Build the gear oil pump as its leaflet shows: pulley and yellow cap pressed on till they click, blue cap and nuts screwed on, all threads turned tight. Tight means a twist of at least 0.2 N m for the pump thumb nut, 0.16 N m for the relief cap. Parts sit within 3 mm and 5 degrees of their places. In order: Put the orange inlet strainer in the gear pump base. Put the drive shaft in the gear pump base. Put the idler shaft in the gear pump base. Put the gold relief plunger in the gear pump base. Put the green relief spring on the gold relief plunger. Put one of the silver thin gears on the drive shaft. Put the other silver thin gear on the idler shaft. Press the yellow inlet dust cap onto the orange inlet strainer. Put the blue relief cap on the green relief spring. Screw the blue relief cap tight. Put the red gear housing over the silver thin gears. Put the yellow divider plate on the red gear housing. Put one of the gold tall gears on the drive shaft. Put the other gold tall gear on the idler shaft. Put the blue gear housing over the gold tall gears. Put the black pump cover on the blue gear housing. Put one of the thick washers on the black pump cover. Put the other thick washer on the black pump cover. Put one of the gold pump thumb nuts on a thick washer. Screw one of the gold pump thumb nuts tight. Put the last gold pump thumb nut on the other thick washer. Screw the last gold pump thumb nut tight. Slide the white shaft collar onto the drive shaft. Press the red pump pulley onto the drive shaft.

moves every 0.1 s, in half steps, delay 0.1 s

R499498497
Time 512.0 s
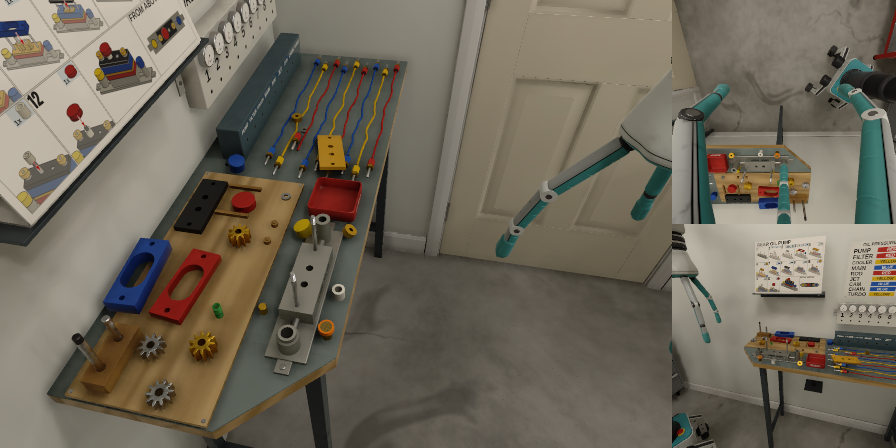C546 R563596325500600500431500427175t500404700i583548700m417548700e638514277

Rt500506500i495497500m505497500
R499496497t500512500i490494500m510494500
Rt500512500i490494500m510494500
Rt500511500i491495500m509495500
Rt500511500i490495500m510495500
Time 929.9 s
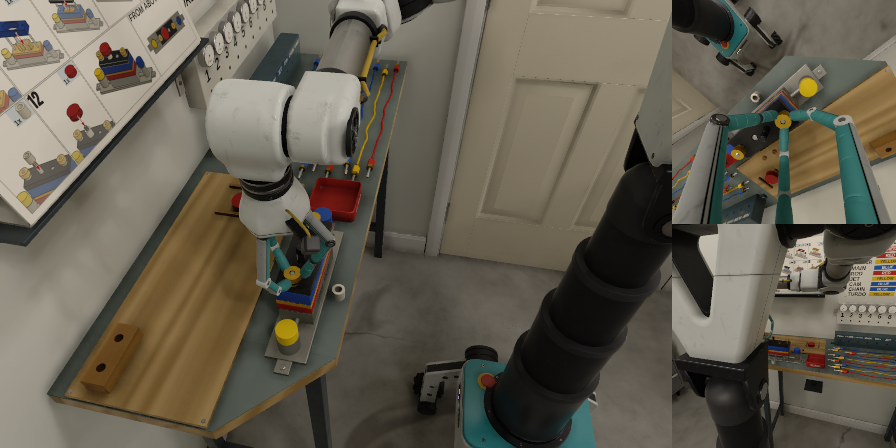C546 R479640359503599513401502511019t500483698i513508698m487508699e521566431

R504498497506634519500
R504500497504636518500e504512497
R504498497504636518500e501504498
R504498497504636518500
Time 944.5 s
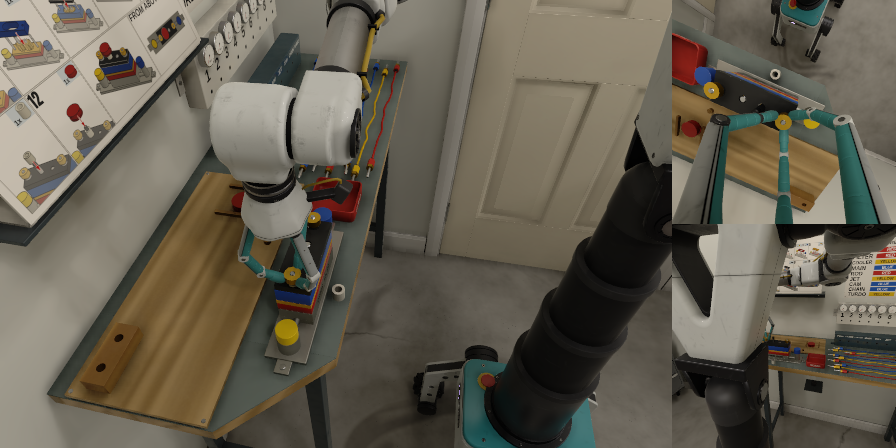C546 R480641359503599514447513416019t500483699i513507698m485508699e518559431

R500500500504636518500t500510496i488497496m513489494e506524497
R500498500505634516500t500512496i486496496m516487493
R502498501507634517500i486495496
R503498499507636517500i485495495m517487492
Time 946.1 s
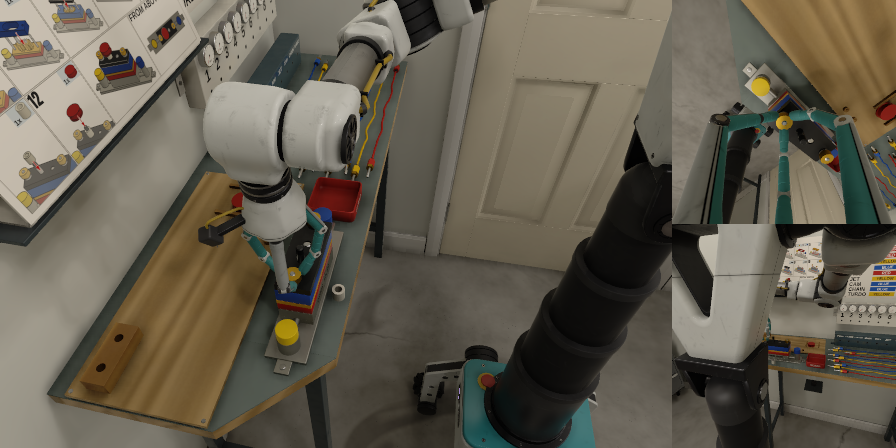C546 R479641359504599513495487599019t500484698i513508698m485508699e524575428

hold
R503498499500500500500
hold
hold
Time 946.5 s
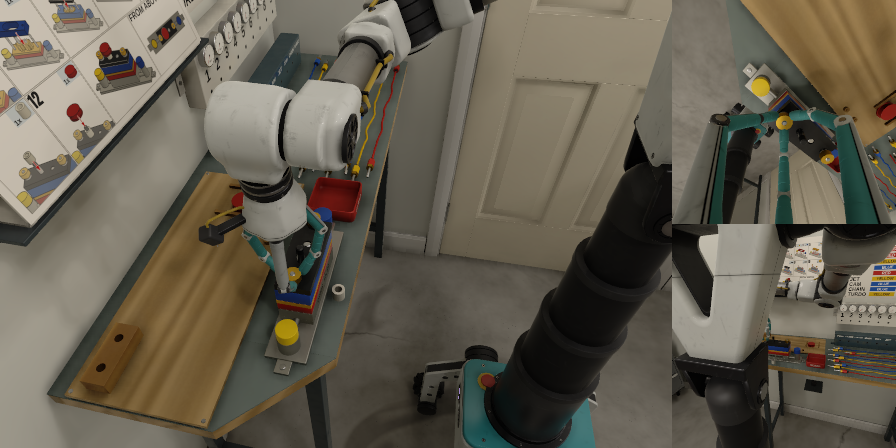C546 R479641359503599513496487599019t500485698i513508698m485509699e524575429

Rt500510497i484495495m517485491
R503498499500500500500
hold
hold
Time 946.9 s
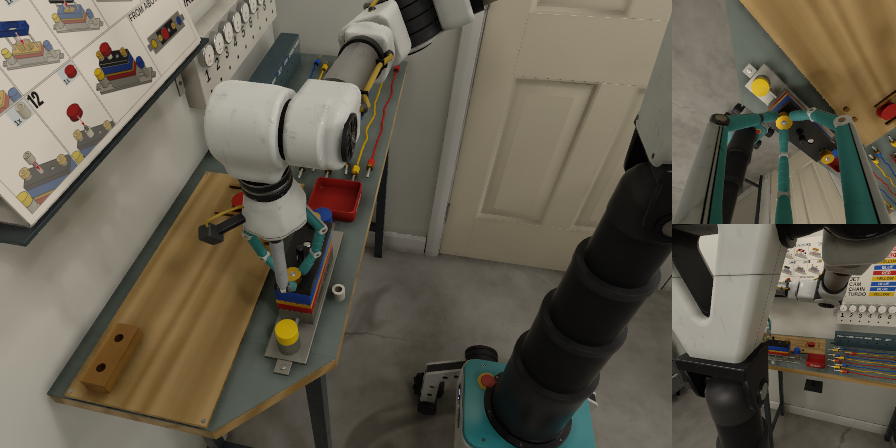C546 R479641359503599512496488599019t500484698i513508698m485508699e524575429

hold
Ri485495495m517487492
R504498497503496499500t500505499i493498498m508494497
R505498498503490499500t500499500i500500501m499500500
R505498498502476496500i501501500m499500500
R505498498501460494500t500498500i501501500m499501500
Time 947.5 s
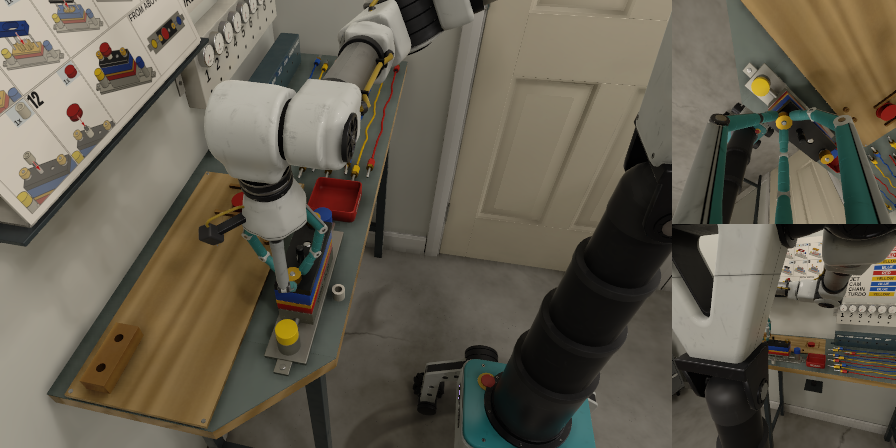C546 R479641359503599513493487599022t500483698i514508699m484509699e524575428

R504496497499424490500t500498500i501501499m498501500
R502494496497392485500t500497500i502501500m497502500
R502492496494368481500t500495501i505503500m495503500e484458509
R501492498495360479500i506503500e484454509
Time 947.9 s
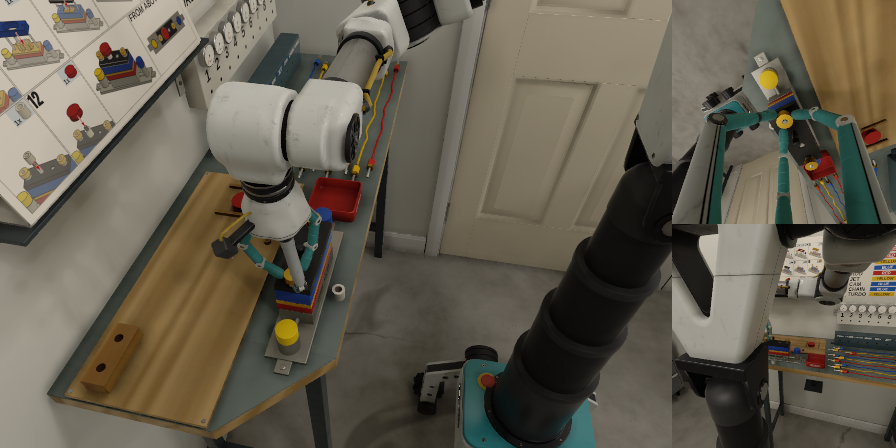C546 R480640359503599514448490585028t500479698i517510699m482510699e522571429

R501492498494356481500t500497501e485456507
R501494498494356481500t500498500i502501500m499501500e488464505
R502496496494356481500i500500501
R502496496495356479500t500499500
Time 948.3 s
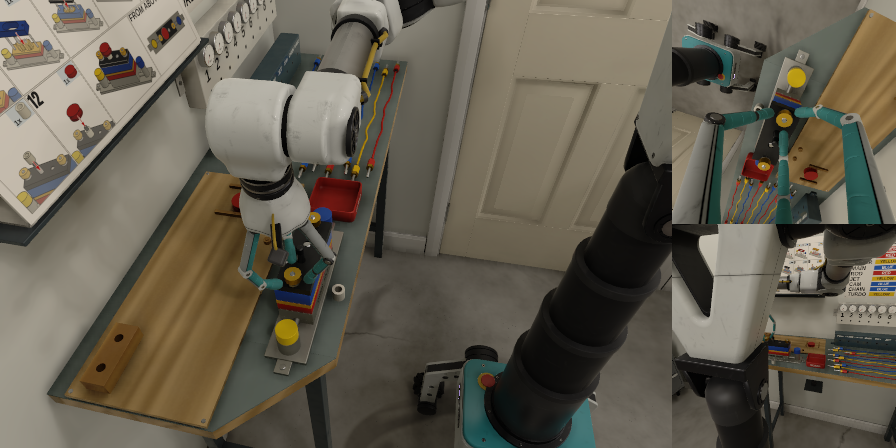C546 R480639359503599514404499528037t500476699i522513699m478512699e520565430

R502498496495356479500
R502498496495356479500e492468502
R504498497495356479500
R501498498494354481500
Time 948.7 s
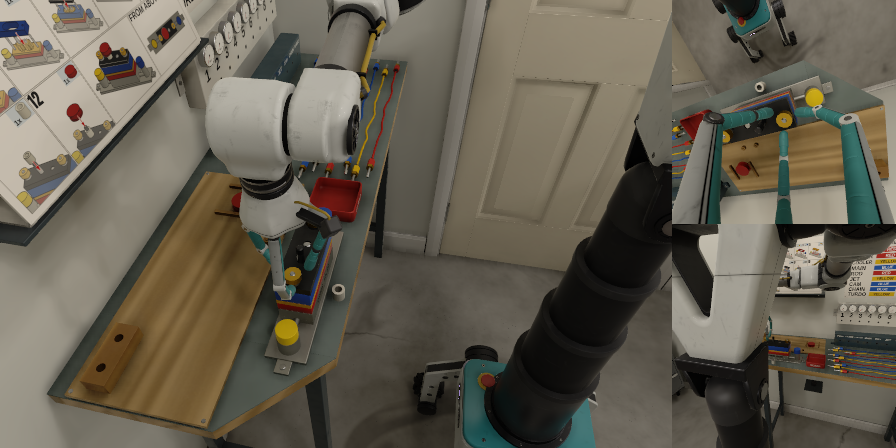C546 R480639359503599514416510446037t500475699i522513700m478512699e519560431

R501498498494354481500
R501498498494356481500e495476502
R501498498497356480500
R502498496497356480500
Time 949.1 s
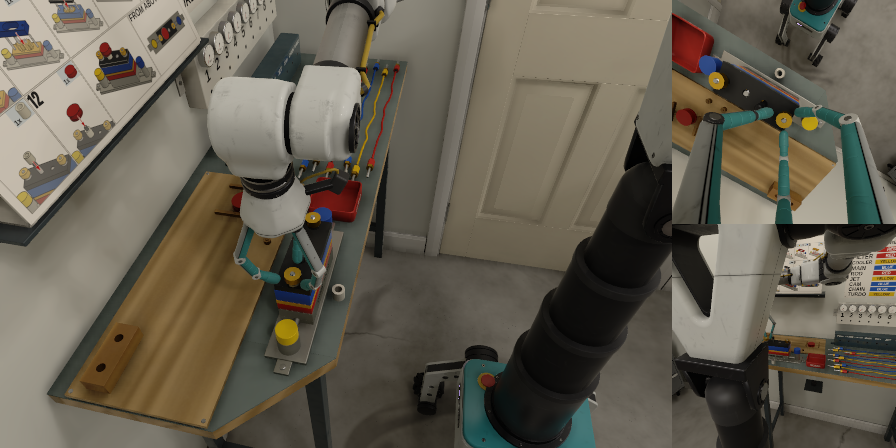C546 R480639359503599513498513401037t500475699i522513700m478512699e518555431

R502498496496356482500
R502498496494356481500e496478500
R503498499495356479500
R501498498495356479500
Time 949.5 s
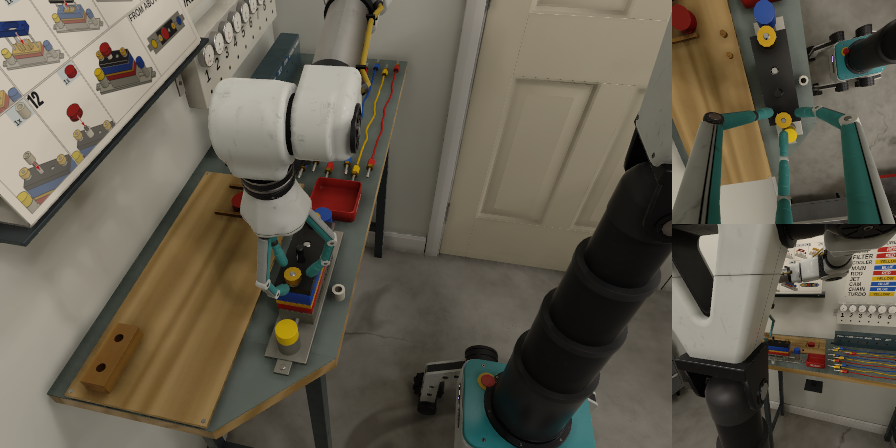C546 R480639359503599513575507434037t500475699i522513700m478512699e517551431

R501500498495356479500
R502502496494356481500e496486495
R501502498494356481500
R501504498494356481500
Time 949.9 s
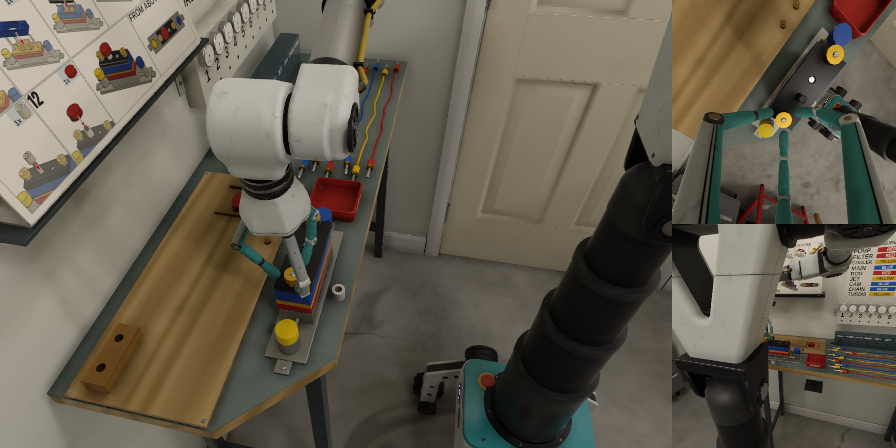C546 R480640359503599513599495512037t500475699i522513700m478512699e516549431

R501504498494356481500
R503504499496364482500e499492497
R503502499498402487500
hold
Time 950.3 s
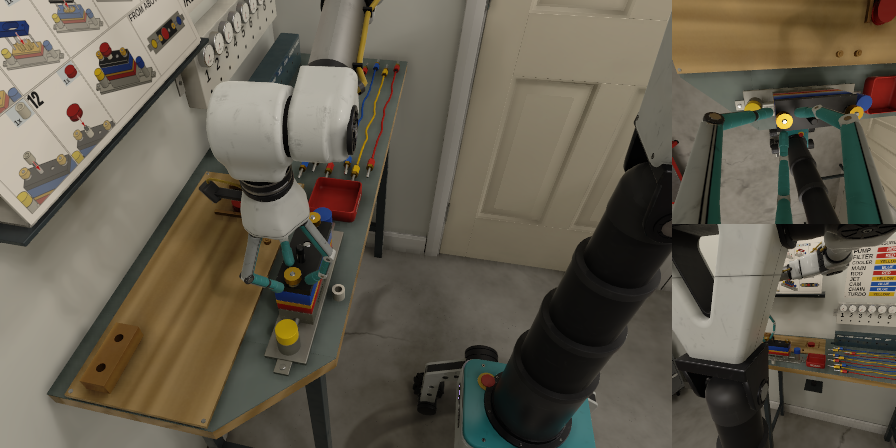C546 R480641359503599513557487581037t500475699i521513700m478512699e516547430

R502500496499482497500
hold
hold
hold
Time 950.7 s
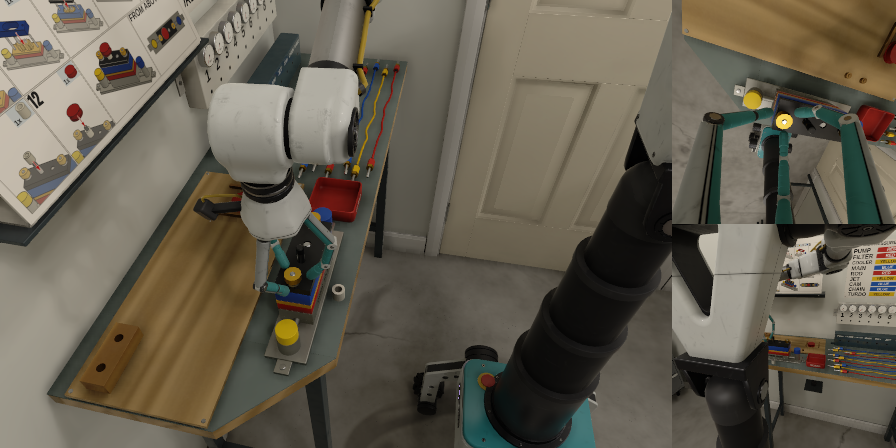C546 R480641359504599513544486589037t500475699i521513700m478512699e516547430

R502498496499504502500t500502500i497498500m502499500
R501498498501510503500t500508500i493495500m507496500
R501498498501526503500t500511500i490494500m510495500
R501498498502542505500t500502500i496498499m504498500
R502498496502568508500t500508497i488493495m512494496
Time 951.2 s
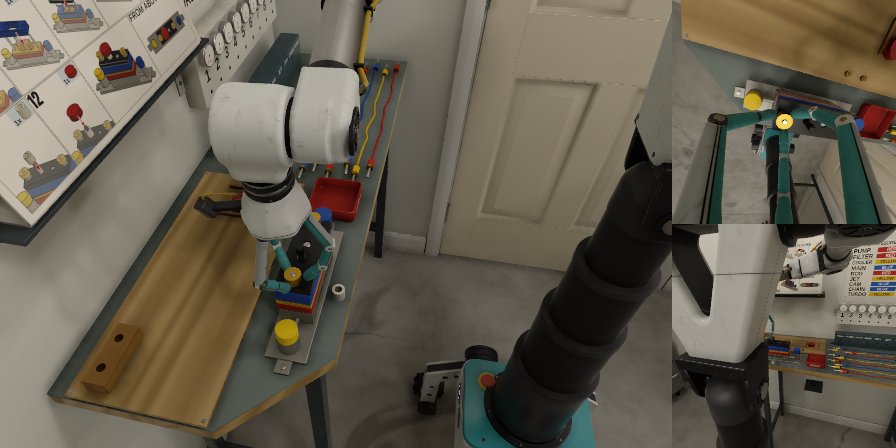C546 R480641359503599513552487584022t500482700i515509700m485509700e516548430

R503498499505590512500t500516494i477487490m520488491e499504497
R504498497506610515500t500521492i472485487m526484487
R502498496507622517500i472487488m524484489
R502498496506628519500t500516494i476491490m520486491
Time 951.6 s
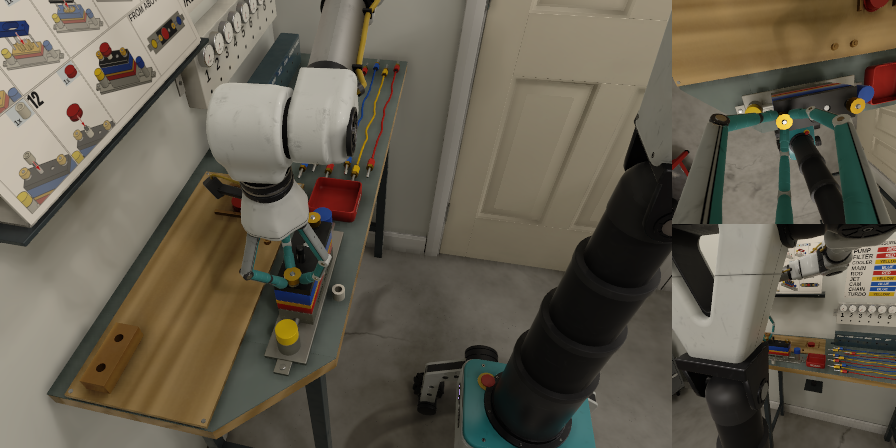C546 R480641359504599513584490553019t500483698i515505699m487509698e516548430

R502496496506630519500t500512497i478495493m514488494e504514502
R502496496506630519500m514487494
R502498496506630519500t500513496i478496492
R502498496506630519500e503514499
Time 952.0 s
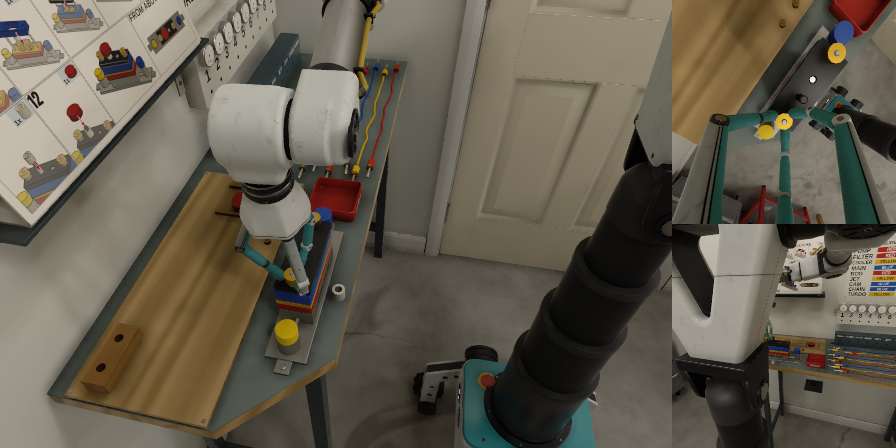C546 R480641359503599514596501471019t500483699i515505699m487509698e517552430

R501498498504632518500
R501498498504632518500
R501498498504632518500e503516499
R502498496507630517500i478497493m514486494
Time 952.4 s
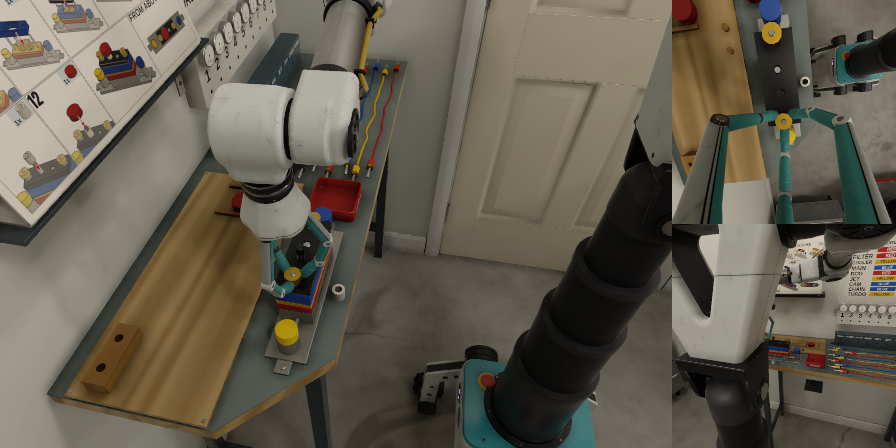C546 R480641359503599513556509418019t500483699i514505699m487509698e517554431

R499498497507630517500
R499498497507630517500
R499498497506632519500t500515495i479495493m518487493
R499498497506632519500t500517494i476494491m521485491e504520500
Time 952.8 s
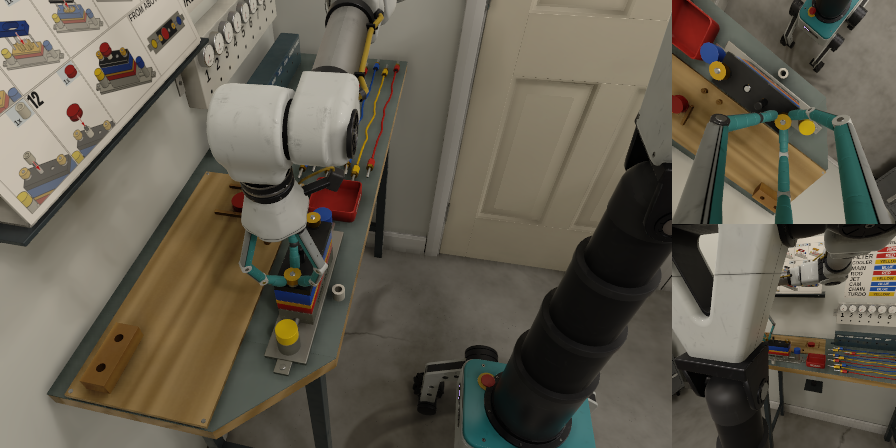C546 R480641359504599513472514405019t500483699i513507698m485508699e518558431

R500498500506628519500t500519493i474492490m524484489
R500498500506612515500t500520492i473491489m526483488
R500498500505592512500i474491490
R500498500503578511500t500519493
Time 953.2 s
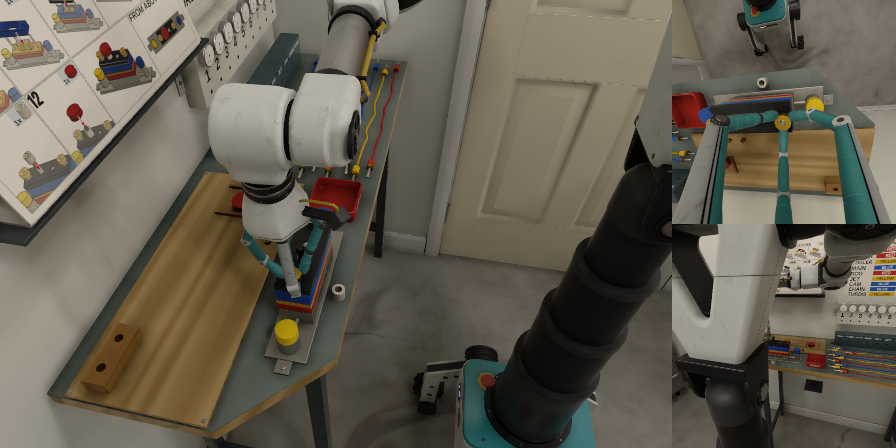C546 R480641359504599513416510447018t500484698i512507698m485508699e519562431

R500498500503572511500
R500498500503572511500e504512497
R500498500504572509500m528483487
R502498501504572509500
